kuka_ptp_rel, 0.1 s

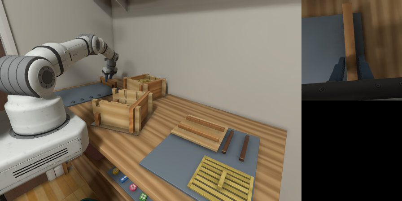R joints -38 75 37 25 54 116, 660 557 61, 1 44 -90, 100 -2 0, 28. Torso joints 546. Base. Camera -15 -554 413, 68 62 -39, 68 -73 2

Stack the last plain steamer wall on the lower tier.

PTP_REL {A1 0.03, A2 0.17, A3 -0.41, A4 -0.06, A5 0.23, A6 0.09}
